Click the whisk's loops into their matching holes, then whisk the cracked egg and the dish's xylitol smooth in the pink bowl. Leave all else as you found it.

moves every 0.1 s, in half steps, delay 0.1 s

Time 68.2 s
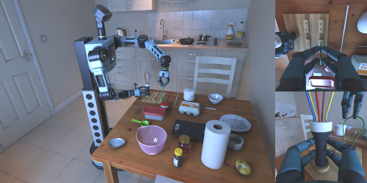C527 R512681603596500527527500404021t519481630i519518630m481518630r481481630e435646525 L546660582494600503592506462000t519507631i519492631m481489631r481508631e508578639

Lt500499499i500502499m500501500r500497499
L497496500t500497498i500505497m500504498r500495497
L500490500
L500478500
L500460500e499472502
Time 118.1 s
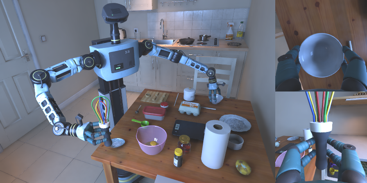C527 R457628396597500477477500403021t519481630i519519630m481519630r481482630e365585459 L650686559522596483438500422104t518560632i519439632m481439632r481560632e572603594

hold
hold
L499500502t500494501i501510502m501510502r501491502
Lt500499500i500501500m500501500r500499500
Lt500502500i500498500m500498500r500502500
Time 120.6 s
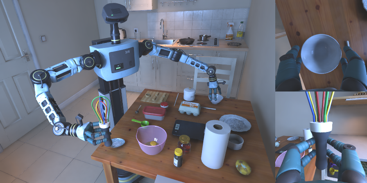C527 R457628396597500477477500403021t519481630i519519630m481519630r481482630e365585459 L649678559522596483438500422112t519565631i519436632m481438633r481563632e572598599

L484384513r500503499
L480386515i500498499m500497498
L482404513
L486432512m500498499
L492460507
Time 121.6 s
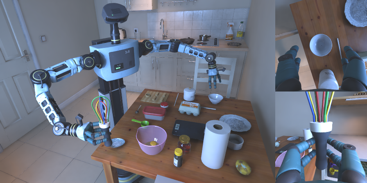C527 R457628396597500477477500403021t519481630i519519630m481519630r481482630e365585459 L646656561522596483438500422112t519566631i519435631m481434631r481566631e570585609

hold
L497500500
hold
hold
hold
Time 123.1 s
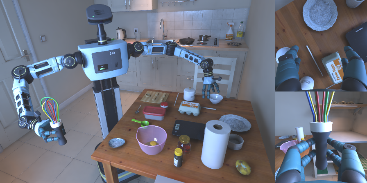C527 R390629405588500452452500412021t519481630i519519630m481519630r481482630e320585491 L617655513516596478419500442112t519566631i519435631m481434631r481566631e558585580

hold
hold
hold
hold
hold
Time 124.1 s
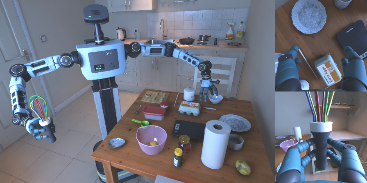C527 R387628406587500451451500413021t519481630i519519630m481519630r481482630e318585493 L615656510516596477418500443112t519566631i519435631m481434631r481566631e557585578

L428498478504506501500
L398498464504508501500
L376498457506512502500
L362498451505514504500
L358498450506514505500
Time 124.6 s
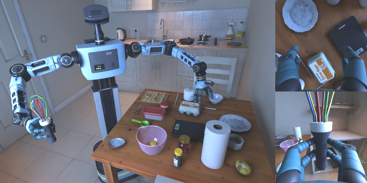C527 R387628407587500451451500413021t519481630i519519630m481519630r481482630e317585493 L600656504515597479415501447112t519566631i519435631m481434631r481566631e556582581

L354498449506514505500
L354498449506514505500
L353498447507514503500
L355498448507514503500
L355498448507512503500
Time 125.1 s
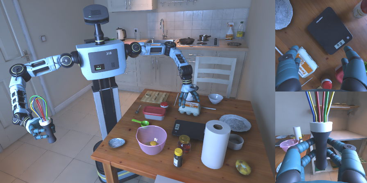C527 R387628407587500451451500413021t519481630i519519630m481519630r481482630e317585493 L569656493510598483410502456112t519566631i519435631m481434631r481566631e557586577

L356498449506512505500
L356498449505514504500
L356500449505514504500
L356498449506514502500
L355498448507514503500
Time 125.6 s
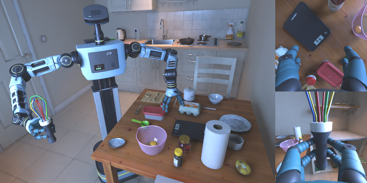C527 R387628407587500451451500413021t519481630i519519630m481519630r481482630e317585493 L541656483507599487407502464112t519566631i519435631m481434631r481566631e555599565

L355498448507514503500
L355498448507514503500
L356498449506514502500
L356498449506514502500
L356498449505514504500
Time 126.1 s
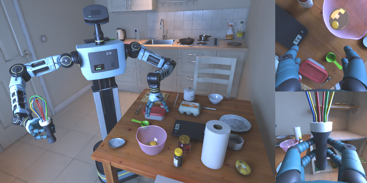C527 R387628406587500451451500413021t519481630i519519630m481519630r481482630e317585493 L515656474505599491404502472112t519566631i519435631m481434631r481566631e547610544

L356498449505512504500
L356498449505512504500
L356496449505514504500
L358498450505514504500
L358498450505514504500
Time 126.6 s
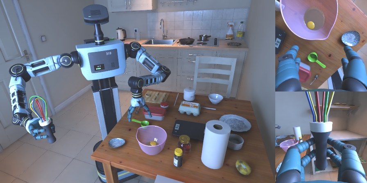C527 R387629406587500451451500413021t519481630i519519630m481519630r481482630e317585493 L487656463503600495402502480112t519566631i519435631m481434631r481566631e531615524

L358498450505514504500
L365506454505512504500
L377518458505512504500
L407550469
L438582478500506503500
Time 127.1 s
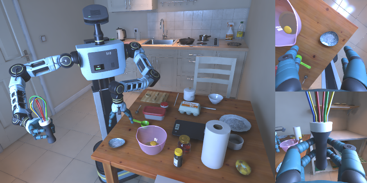C527 R387629406587500451451500413021t519481630i519519630m481519630r481482630e317585493 L459659453501600500401501490112t519566631i519435631m481434631r481566631e511613509

L469610491e452532505
L488622498499502502500
L499610502
L502586504
L503554502
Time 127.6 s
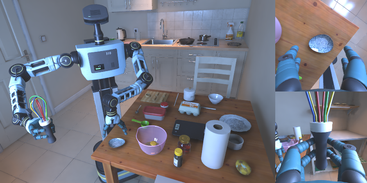C527 R387628406587500451451500413021t519481630i519519630m481519630r481482630e317585493 L455677452500600501400500491112t519566631i519435631m481434631r481566631e503618510

hold
hold
hold
hold
hold
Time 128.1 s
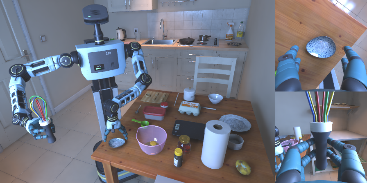C527 R387629406587500451451500413021t519481630i519519630m481519630r481482630e317585493 L455683452500600500400500491112t519566631i519435631m481434631r481566631e503619511

hold
hold
L505498504
hold
hold
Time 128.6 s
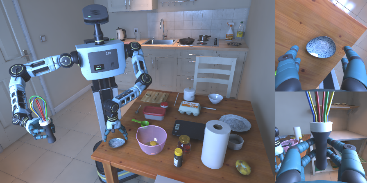C527 R387629406587500451451500413021t519481630i519519630m481519630r481482630e317585493 L455683452500600500400500491112t519566631i519435631m481434631r481566631e503619511

hold
hold
L500510503
L499520504
L499536504
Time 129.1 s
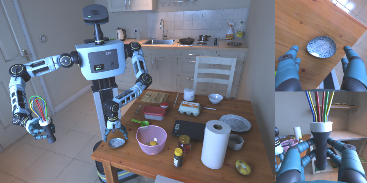C527 R387629406587500451451500413021t519481630i519519630m481519630r481482630e317585493 L455683452500600500400500491112t519566631i519435631m481434631r481566631e503620511

L499546504
L499548504
L499546504
L500538503
L502528504
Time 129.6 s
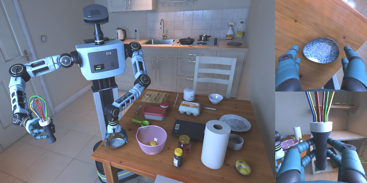C527 R387629406587500451451500413021t519481630i519519630m481519630r481482630e317585493 L455693452500600501400500491112t519566631i519435631m481434631r481566631e500621512

L500518503
hold
hold
hold
hold
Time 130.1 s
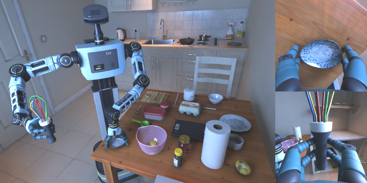C527 R387629406587500451451500413021t519481630i519519630m481519630r481482630e317585493 L455695452500600500400500491112t519566631i519435631m481434631r481566631e499622512

Lt500488500i500511500m500513500r500488500
hold
Lt500489500i500511500m500512500r500489500
Lt500489500i500510500m500511500r500493500
Lt500501500i500497500m500512500r500503500
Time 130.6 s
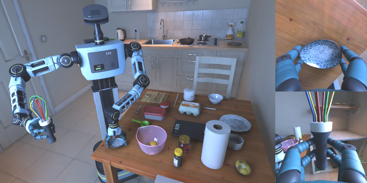C527 R387629406587500451451500413021t519481630i519519630m481519630r481482630e317585493 L455695452500600500400500491093t519553631i519444631m481447631r481555631e499622512

Lt500499500i500504501m500504501r500495501
Lt500494501i500512502m500509501r500487502
Lt500487501i500519502m500513501r500478502
Lt500487501i500519502m500516501
Lm500517501
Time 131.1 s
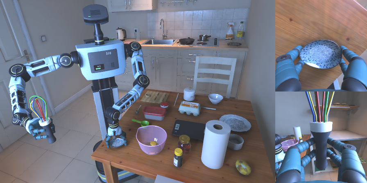C527 R387629406587500451451500413021t519481630i519519630m481519630r481482630e317585493 L455695452500600500400500491091t519551631i519445631m481449631r481554631e499622512

hold
Lt499490501
hold
hold
hold
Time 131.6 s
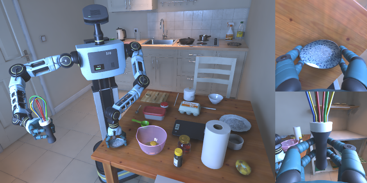C527 R387629406587500451451500413021t519481630i519519630m481519630r481482630e317585493 L455695452500600500400500491090t519551631i519445632m481449631r481554631e499622512

hold
hold
hold
hold
hold
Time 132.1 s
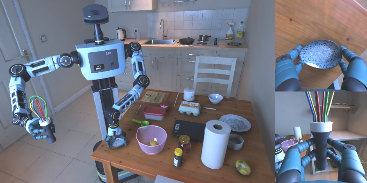C527 R387629406587500451451500413021t519481630i519519630m481519630r481482630e317585493 L455695452500600500400500491090t519551631i519445632m481449631r481554631e499622512

L502494501
Rr500543470 L502486501
L503466502
L503442502
L502412504
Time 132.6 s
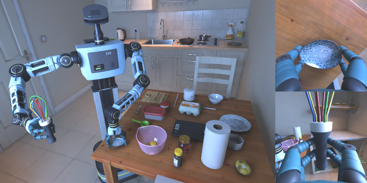C527 R387629406587500451451500413021t519481630i519519630m481519630r481481630e317585493 L455693452500600500400500491090t519551631i519445632m481449631r481554631e501621512

L502384504e527478488
L500362503
L502352504
L502360501
L502384504
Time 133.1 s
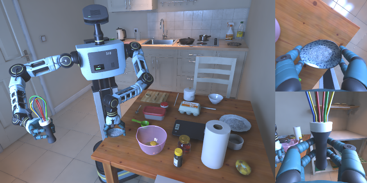C527 R387629406587500451451500413021t519481630i519519630m481519630r481481630e317585493 L455667452500600499400500491090t519551631i519445632m481449631r481554631e507615509

L502418504
L502452504
hold
L500490503
hold
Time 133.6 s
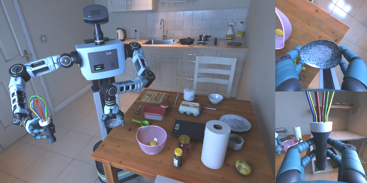C527 R387629406587500451451500413021t519481630i519519630m481519630r481481630e317585493 L455657452500600500400500491090t519551631i519445632m481449631r481554631e508612507

hold
hold
hold
L516498502
L535498505500504500500
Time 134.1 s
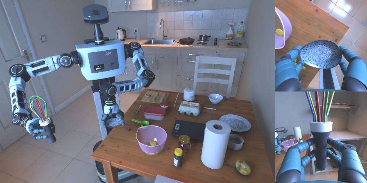C527 R387629406587500451451500413021t519481630i519519630m481519630r481481630e317585493 L455656452500600500400500491090t519551631i519445632m481449631r481554631e508612507

L566498507500508500500
L594498511500512500500e563504530
L615498513500514500500e574504539
L628500516500516500500
L634500515500516500500
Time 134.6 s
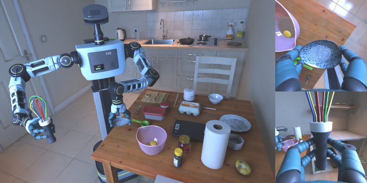C527 R387629406587500451451500413021t519481630i519519630m481519630r481481630e317585493 L470656453500600500400500497090t519551631i519445632m481449631r481554631e520612513

L635498513500516500500
L635498513500516500500
L635498513501516498500
L634498512498516499500
L629500508498516499500
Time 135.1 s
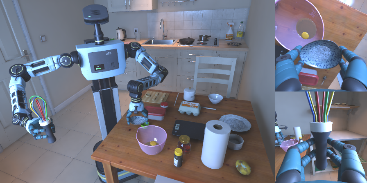C527 R387629406587500451451500413021t519481630i519519630m481519630r481481630e317585493 L496656455499600500400499508090t519551631i519445632m481449631r481554631e535609523

L609504495490514500500
L583512479482510501500
L548520456469506503500
L520524437459504506500
L500522423450502508500
